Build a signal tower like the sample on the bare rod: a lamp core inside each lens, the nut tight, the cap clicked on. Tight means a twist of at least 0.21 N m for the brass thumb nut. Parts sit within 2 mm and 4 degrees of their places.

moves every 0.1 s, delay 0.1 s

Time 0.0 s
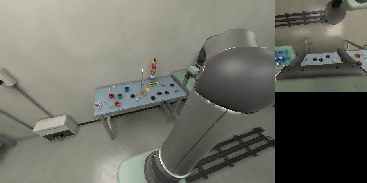C544 R581593358500600500404500473110e535524281

hold
R495503501499502500500
R486508504498505500500
R475514507496508499500
R465519509495512499500
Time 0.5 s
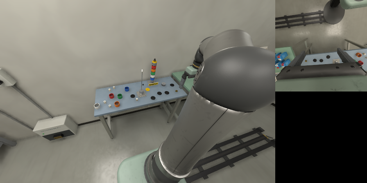C544 R577596359500600498402500478110e535524281

R459522511494515499500
R456523512493515499496
R455524512493515500500
R455524512493516501494
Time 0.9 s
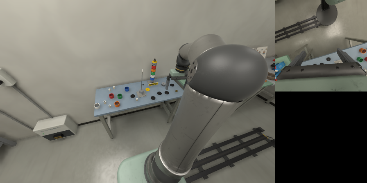C544 R558605364500599488400500500106e534525286

R455524512493516501500
R455524512494516501495
R454524511494516502500
R454524512494515502494
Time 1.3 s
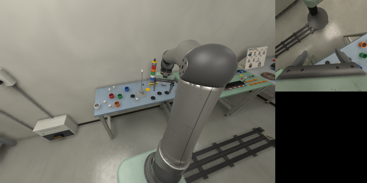C544 R538616370495598479403500524097e534528296

R454524513494515502500
R454524513494516503494
R454524512494516504500
R454524513494516504493
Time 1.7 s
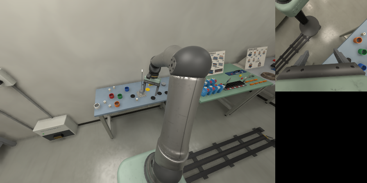C544 R518627375486595471411501546085e533533309

R453523513495516504500
R453523513495515505492
R453523513495515505500e495517525
R454524514496516505494
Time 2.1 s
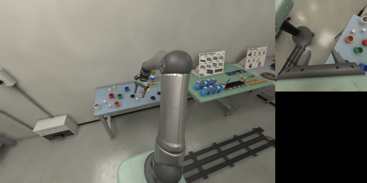C544 R498637381473591468425501566070e529539321

R454524514496516505500
R453523514496516506494
R453523515497516506500
R454523515498516506495
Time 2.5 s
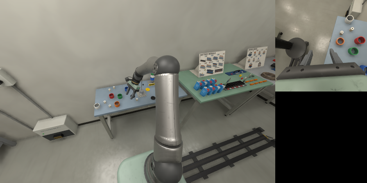C544 R477648387458586470443501582058e526548331

R453523515498516507500
R453523516498516507496
R454523516498516507500
R454522516498516507500
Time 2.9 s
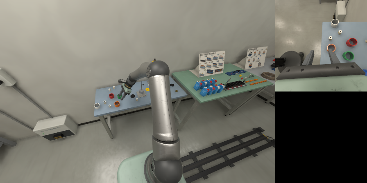C544 R456658394444580478464501593049e520557339

R454522517499516507500
R454523517500516507497
R454523517500516507500
R455523517500516507500
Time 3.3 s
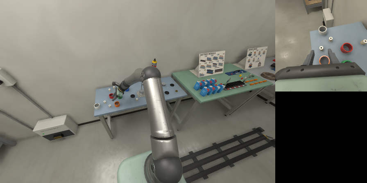C544 R433669402432573492490501599046e512570348

R456522517501516507500
R458521517502515506500
R465517514502513505500
R475512510501510504500
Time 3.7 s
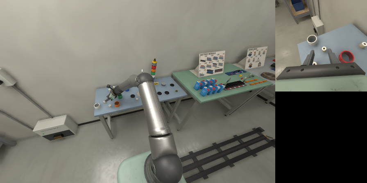C544 R417678407426567507509501600046e508579352

R486506507501506503500
R495502504
R500500502
hold
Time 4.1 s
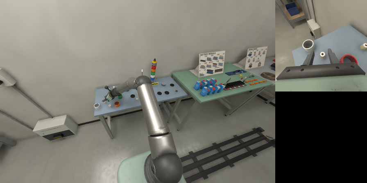C544 R411681410425564512517501599046e506585354

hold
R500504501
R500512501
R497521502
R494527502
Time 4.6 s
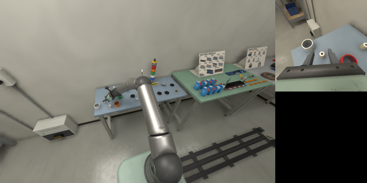C544 R411683410424564513517500599046e506587355

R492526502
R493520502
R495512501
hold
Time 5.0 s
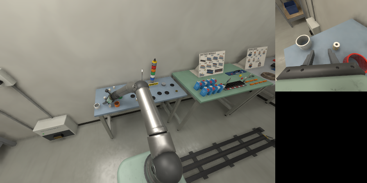C544 R408693411424564512517500599046e503597357

hold
R501498500
R500490500
R500478499
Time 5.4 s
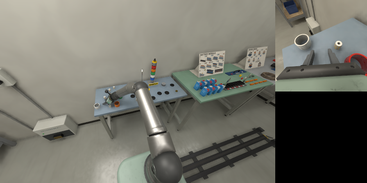C544 R408694411424564513517500599046e503598357

R500463498
R501453497
R501448495
R502448494
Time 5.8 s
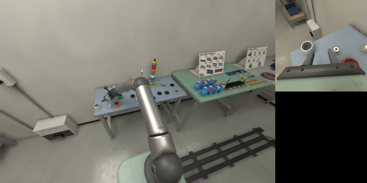C544 R408679410424564513517500599046e503586353

R502446495
R501446495
R501448495e502467479
R501452495
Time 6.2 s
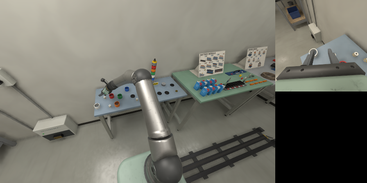C544 R409656408424564513517500599046e503568344

R501463497
R500474498
R500487499
R500496500
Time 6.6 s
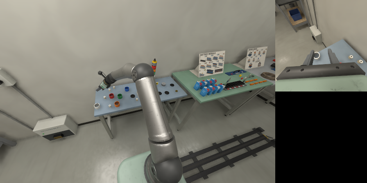C544 R409639406424564513517500599046e504558337

hold
hold
hold
R500504500e501504500
R500510500e501510500
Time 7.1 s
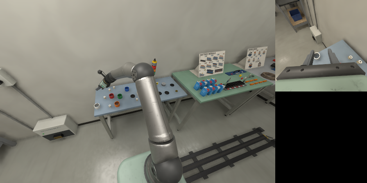C544 R409638406424564513517500599046e504558337

R500517500e500517500
R500522500e500521501
R500526500e500523502
R500525500e500522502
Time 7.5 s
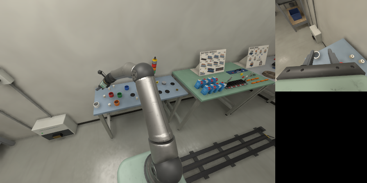C544 R409639406424564513517500599046e504558337

R500520500e500520500
R500520500e500520500
R500520500e500520500
R500520500e500520500
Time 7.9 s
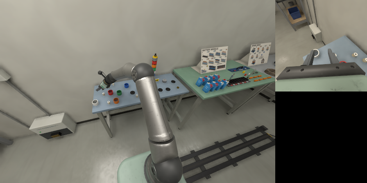C544 R409640406424564513517500599046e504559338

R500519500e500520500
R500519500e500520500
R500520500e500520500
R500519500e500519499
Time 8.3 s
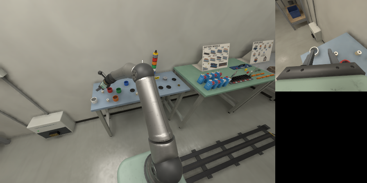C544 R409640406424564513517500599046e504559338

R500515500e500517498
R500507500e500511497
hold
hold
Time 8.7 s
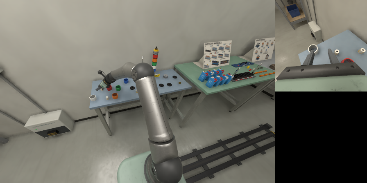C544 R409638406424564513517500599046e504558337

hold
hold
R500501500
R500504504500503500500
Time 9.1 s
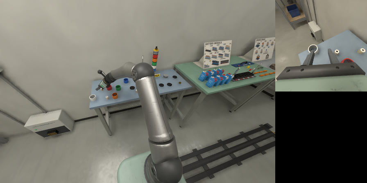C544 R409638406424564513517500599046e504558337

R499507509500506500496
R499511515500510500500
R499515520500513500494
R499517523500515500500
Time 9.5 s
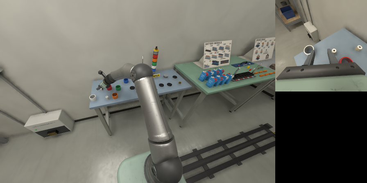C544 R409642411426564521528500596036e503559338

R498517524501516500497
R499516523501515500500
R500514521500514500500
R499511516500511500500
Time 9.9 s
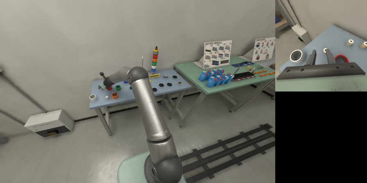C544 R409649422433564537549500587033e498564340

R499508511500508500500
R500504506
hold
hold
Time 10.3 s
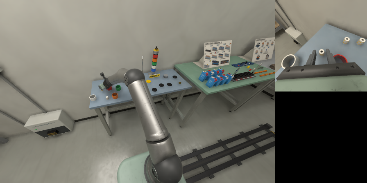C544 R408652426437564543557500582033e495567340

hold
R498506501
R495512503
R492519506
R491521506
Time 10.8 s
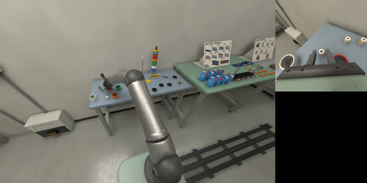C544 R407654426437564543557500582033e494569341

R492519505
R494513503
R497507502
hold
